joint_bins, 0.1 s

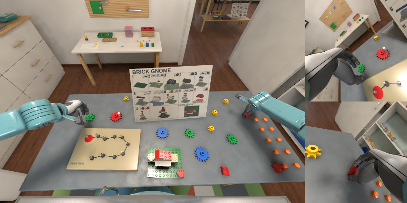R joints 52 50 -65 53 32 -54 85, 535 -562 17, 0 0 -100, 46 -89 0, 26, tips 15 26 125, 23 67 126, 7 68 125. L joints 40 73 -58 127 29 -65 71, 429 320 143, 0 0 -100, -99 -14 0, 38, tips 15 -20 125, 24 -73 125, 7 -73 125. Torso joints 321. Base. Head 0 52. Camera 139 0 630, 62 0 -78, 0 -100 0

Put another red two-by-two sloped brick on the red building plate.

128 128 128 128 128 128 128 30 128 128 128 128 128 128 128 128 128 128 128 128 128 128 128 128 101 128 128 128 128 128 128 128 128 128 128 128 128 128 128 128
